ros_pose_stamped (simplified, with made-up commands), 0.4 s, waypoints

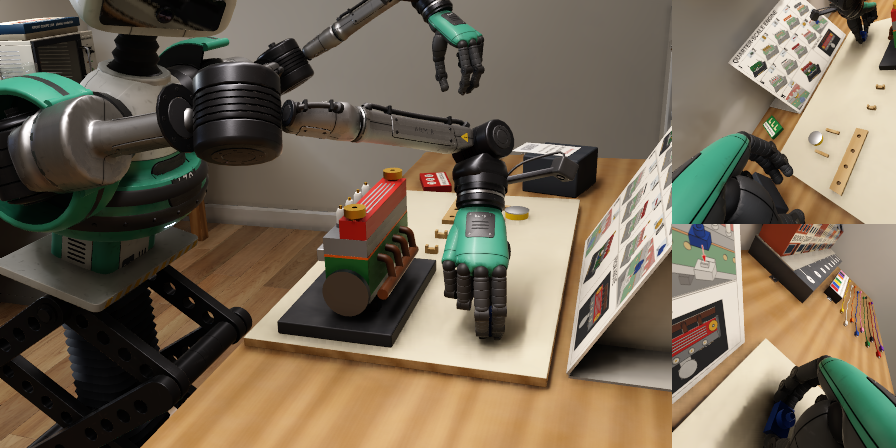R 622 -82 829, 1 0 -100, 14 -99 0, 32, tips 15 22 124, 24 69 125, 6 68 125, -10 40 66, -21 39 60. L 458 472 1022, 0 0 -100, -86 51 0, 35, tips 16 -22 124, 23 -72 125, 6 -72 125, -9 -40 66, -21 -39 60. Base. Camera 759 -907 1256, -35 87 -34, 93 36 -6
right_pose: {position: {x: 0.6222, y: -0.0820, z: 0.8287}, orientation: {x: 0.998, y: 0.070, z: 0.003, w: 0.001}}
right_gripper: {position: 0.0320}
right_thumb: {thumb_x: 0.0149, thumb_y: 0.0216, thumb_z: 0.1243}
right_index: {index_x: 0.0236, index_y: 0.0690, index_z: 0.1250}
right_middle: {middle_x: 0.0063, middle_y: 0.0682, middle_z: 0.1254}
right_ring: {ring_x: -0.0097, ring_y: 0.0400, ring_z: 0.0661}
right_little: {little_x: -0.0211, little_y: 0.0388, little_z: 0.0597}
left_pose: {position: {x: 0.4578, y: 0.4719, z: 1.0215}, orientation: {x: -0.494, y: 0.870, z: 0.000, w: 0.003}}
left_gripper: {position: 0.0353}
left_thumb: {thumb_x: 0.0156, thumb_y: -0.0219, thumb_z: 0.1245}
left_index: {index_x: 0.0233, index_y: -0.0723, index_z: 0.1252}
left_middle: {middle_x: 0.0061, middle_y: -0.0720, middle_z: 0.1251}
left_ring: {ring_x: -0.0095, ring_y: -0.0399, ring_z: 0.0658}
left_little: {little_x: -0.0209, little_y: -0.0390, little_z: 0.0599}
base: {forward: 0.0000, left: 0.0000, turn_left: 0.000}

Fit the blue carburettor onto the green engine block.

right_pose: {position: {x: 0.6225, y: -0.0821, z: 0.8293}, orientation: {x: 0.998, y: 0.070, z: 0.003, w: 0.002}}
right_gripper: {position: 0.0142}
right_thumb: {thumb_x: 0.0177, thumb_y: 0.0486, thumb_z: 0.1163}
right_index: {index_x: 0.0228, index_y: 0.0575, index_z: 0.1223}
right_middle: {middle_x: 0.0058, middle_y: 0.0555, middle_z: 0.1203}
right_ring: {ring_x: -0.0097, ring_y: 0.0400, ring_z: 0.0631}
right_little: {little_x: -0.0212, little_y: 0.0388, little_z: 0.0567}
left_pose: {position: {x: 0.4580, y: 0.4718, z: 1.0215}, orientation: {x: -0.494, y: 0.870, z: 0.000, w: 0.003}}
left_gripper: {position: 0.0351}
left_thumb: {thumb_x: 0.0157, thumb_y: -0.0219, thumb_z: 0.1240}
left_index: {index_x: 0.0233, index_y: -0.0721, index_z: 0.1252}
left_middle: {middle_x: 0.0061, middle_y: -0.0718, middle_z: 0.1251}
left_ring: {ring_x: -0.0096, ring_y: -0.0405, ring_z: 0.0655}
left_little: {little_x: -0.0207, little_y: -0.0391, little_z: 0.0600}
base: {forward: -0.0001, left: 0.0001, turn_left: 0.000}
